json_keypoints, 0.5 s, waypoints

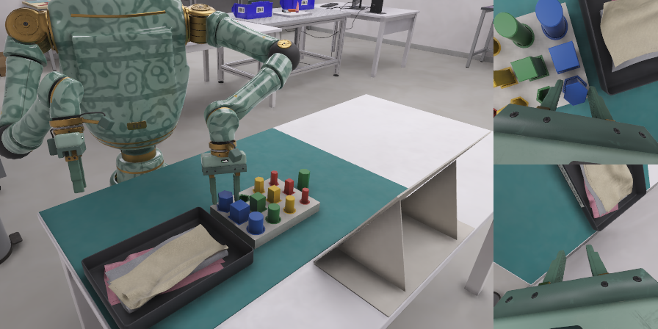R 496 -158 906, 34 0 -94, 94 0 34, 39. L 522 180 810, 26 -4 -96, -16 -99 0, 48. Base. Camera 1296 -50 1367, -82 30 -49, 34 94 1
{"right": {"points": [455.2, -158.7, 1019.2, 467.9, -158.3, 896.2, 523.6, -158.5, 916.3]}, "left": {"points": [490.9, 185.1, 926.2, 516.6, 146.4, 810.5, 527.2, 213.1, 810.3]}, "base": [0.0, 0.0, 0.000]}

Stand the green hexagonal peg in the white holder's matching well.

{"right": {"points": [455.0, -158.7, 1019.4, 467.7, -158.3, 896.4, 523.4, -158.5, 916.5]}, "left": {"points": [490.0, 192.3, 967.7, 515.7, 154.7, 851.6, 525.2, 221.6, 851.7]}, "base": [0.0, 0.1, 0.000]}
